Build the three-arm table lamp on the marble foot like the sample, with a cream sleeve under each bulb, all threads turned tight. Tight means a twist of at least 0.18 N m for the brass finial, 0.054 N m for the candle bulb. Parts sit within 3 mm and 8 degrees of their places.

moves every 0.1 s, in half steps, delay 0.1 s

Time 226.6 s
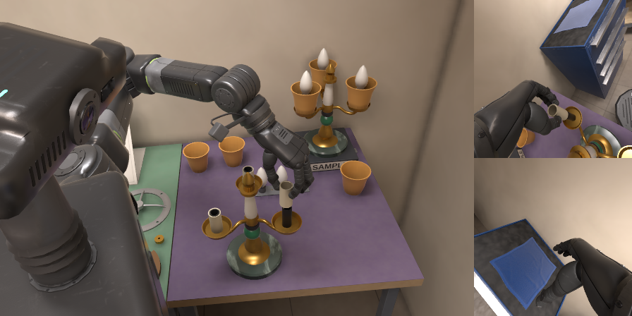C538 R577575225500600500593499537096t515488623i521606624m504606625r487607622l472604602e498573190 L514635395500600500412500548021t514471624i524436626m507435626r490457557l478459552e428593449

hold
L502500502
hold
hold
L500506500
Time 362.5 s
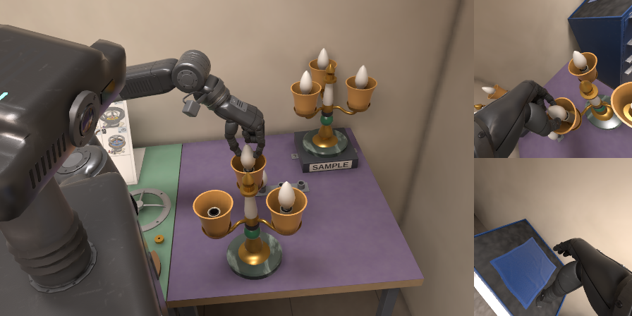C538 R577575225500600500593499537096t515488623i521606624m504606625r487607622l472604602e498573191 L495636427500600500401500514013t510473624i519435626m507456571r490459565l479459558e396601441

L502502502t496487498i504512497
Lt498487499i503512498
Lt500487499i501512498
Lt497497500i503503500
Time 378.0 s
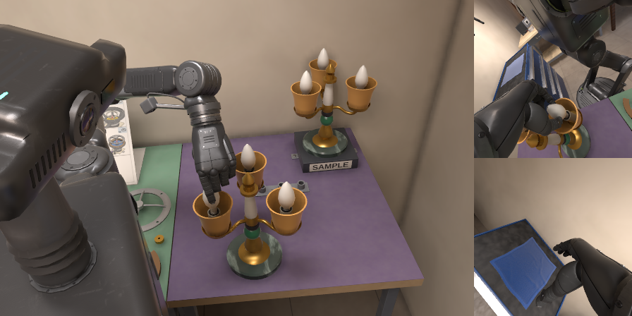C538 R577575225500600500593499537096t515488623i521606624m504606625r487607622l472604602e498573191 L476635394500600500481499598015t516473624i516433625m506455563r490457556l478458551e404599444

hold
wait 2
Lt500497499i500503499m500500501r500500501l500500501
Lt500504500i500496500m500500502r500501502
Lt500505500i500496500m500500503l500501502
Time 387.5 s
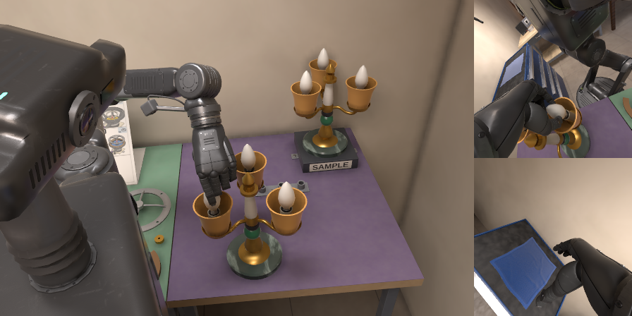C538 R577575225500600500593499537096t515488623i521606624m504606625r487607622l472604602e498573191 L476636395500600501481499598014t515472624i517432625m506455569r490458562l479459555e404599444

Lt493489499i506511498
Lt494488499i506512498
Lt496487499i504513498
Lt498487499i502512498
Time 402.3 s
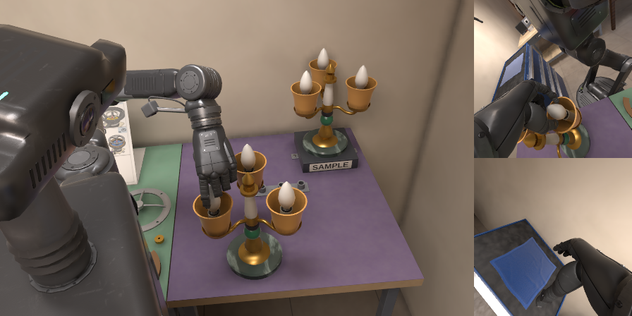C538 R577575225500600500593499537096t515488623i521606624m504606625r487607622l472604602e498573191 L476637395500600501481499598019t511476625i520429626m506455569r490458562l479459555e404599444

Lt507496499i495505499
Lt502491498i500510498
Lt501489498i501512498
Lt498492499
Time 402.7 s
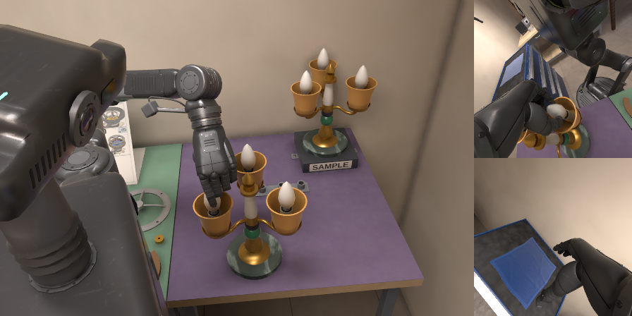C538 R577575225500600500593499537096t515488623i521606624m504606625r487607622l472604602e498573191 L476637395500600501481499598014t518472624i515431625m506455569r490458562l479459555e404599444

Lt497493499i503510499
Lt495492498i504510498
Lt494491498i505511497
Lt494490498i506511497
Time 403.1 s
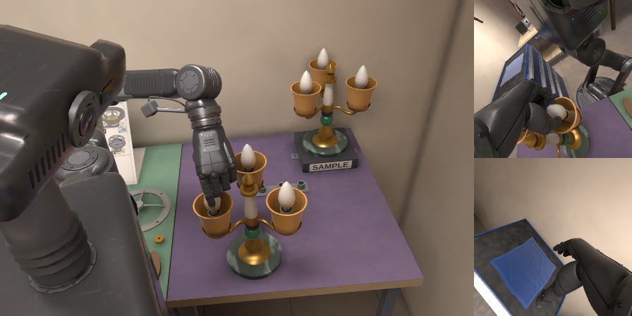C538 R577575225500600500593499537096t515488623i521606624m504606625r487607622l472604602e498573191 L476637394500600501481499598013t512471624i519432625m506455569r490458562l479459555e404599444

Lt495489499i506512498
Lt496488499i505513498
Lt497488499i502513498
hold
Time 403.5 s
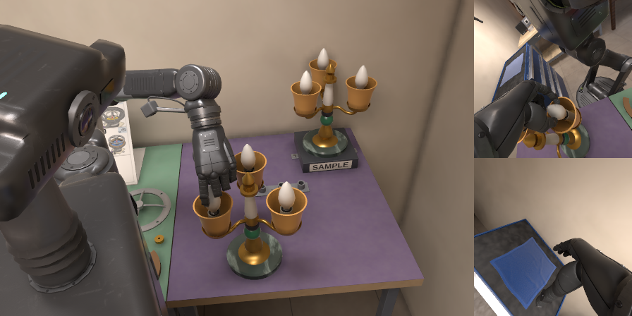C538 R577575225500600500593499537096t515488623i521606624m504606625r487607622l472604602e498573191 L476636395500600501481499598006t503467624i529437626m506455569r490458562l479459555e403599444

Lt496500500i503501499
Lt495503500i504498499
Lt496504500i503497500
Lt502507500i497494500
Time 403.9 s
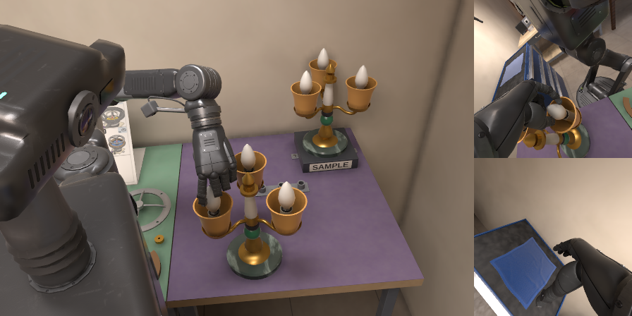C538 R577575225500600500593499537096t515488623i521606624m504606625r487607622l472604602e498573191 L476637395500600501481499598007t497468624i534436625m506455569r490458562l479459555e404599444

Lt511509500i489492500
L500500502t518508500i484493500
Lt516504500i485497500
Lt510498500i492502500
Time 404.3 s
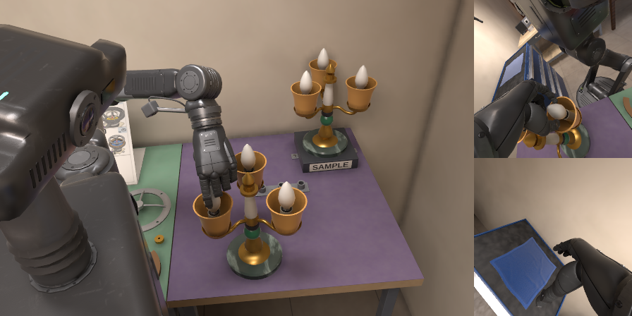C538 R577575225500600500593499537096t515488623i521606624m504606625r487607622l472604602e498573191 L476637395500600501481499598020t514477624i518428625m506455569r490458562l479459555e403599444

Lt504492499i498508499
Lt501489498i501511498
Lt498491498i501511498
L502500502t497493498i502510498
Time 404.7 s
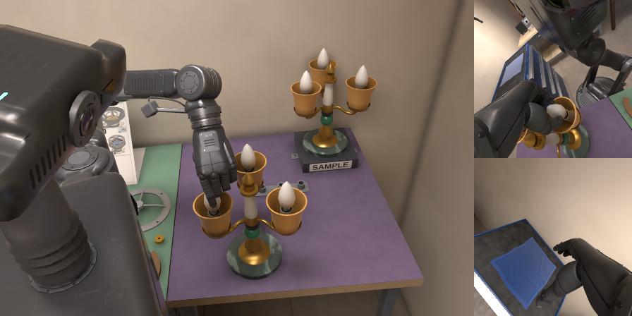C538 R577575225500600500593499537096t515488623i521606624m504606625r487607622l472604602e498573191 L476637395500600501481499598014t518472624i515431625m506455569r490458562l479459555e403599444

Lt496492498i503510498
Lt495492498i505510498
Lt494491499i506511498
Lt493489499i506512498
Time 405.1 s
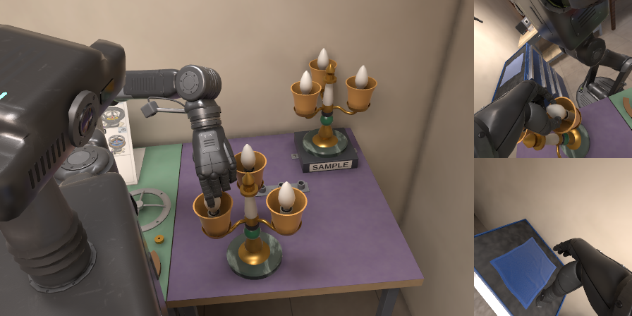C538 R577575225500600500593499537096t515488623i521606624m504606625r487607622l472604602e498573191 L476637395500600500481500598013t512471624i520432625m506455569r490458562l479459555e403599444

Lt494488499i505513498
Lt496487498i503513497
Lt499487498i501512497
Lt497497500i503503500
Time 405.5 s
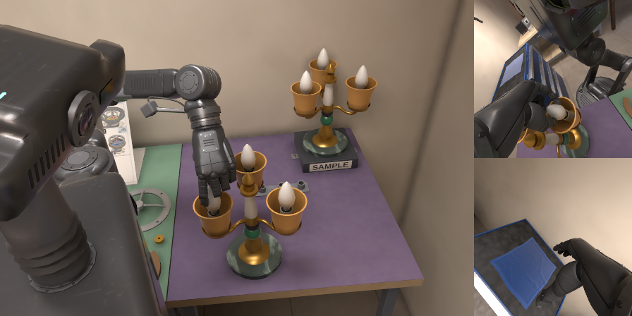C538 R577575225500600500593499537096t515488623i521606624m504606625r487607622l472604602e498573191 L476637395500600501481499598006t502467624i530437625m506455569r490458562l479459555e403599444

Lt496501500i504500500
Lt496503500i504498500
Lt500505500i500496499
Lt508508500i492492500
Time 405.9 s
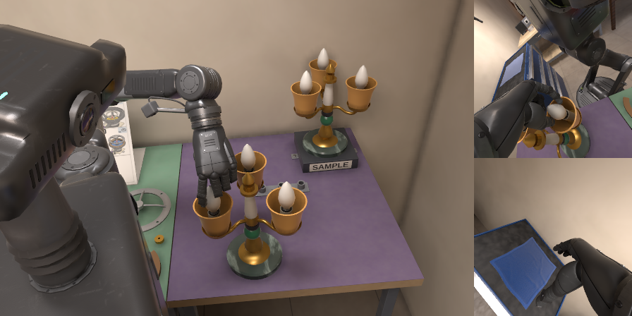C538 R577575225500600500593499537096t515488623i521606624m504606625r487607622l472604602e498573191 L476637395500600501481499598009t498469624i534436625m506455569r490458562l479459555e403599444

Lt515509500i484492500
Lt517507500i483494500
Lt512501500i489500500
Lt506494499i496506499
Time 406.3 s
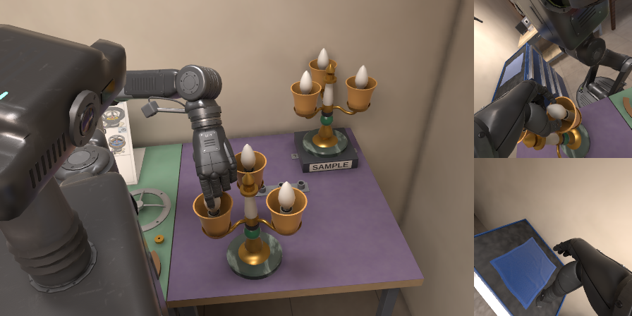C538 R577575225500600500593499537096t515488623i521606624m504606625r487607622l472604602e498573191 L476637395500600501481499598021t516477625i515428625m506455569r490458562l479459555e403599444

Lt501489498i500511498
Lt500489498i501511498
Lt498493499
Lt497493498i503510498
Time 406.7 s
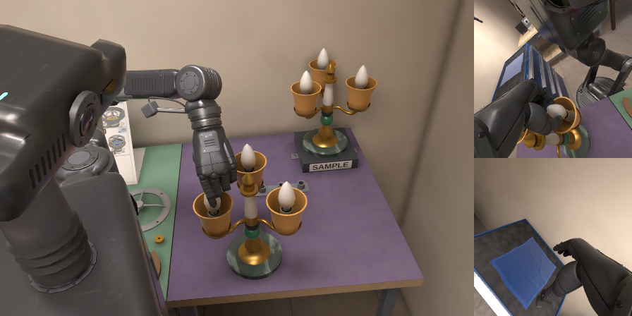C538 R577575225500600500593499537096t515488623i521606624m504606625r487607622l472604602e498573191 L476637395500600501481499598013t517471624i515432625m506455569r490458562l479459555e403599444

Lt495492498i505510498
Lt494491499i506510498
Lt493490499i506511498
Lt494489499i505512498
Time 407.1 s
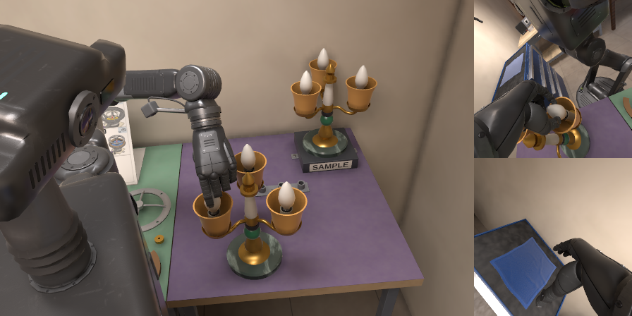C538 R577575225500600500593499537096t515488623i521606624m504606625r487607622l472604602e498573191 L476637395500600501481499598012t510470624i522433625m506455569r490458562l479459555e403599444

Lt496488498i504513497
Lt498488498i502513497
Lt500489499
Lt495500500i503501500
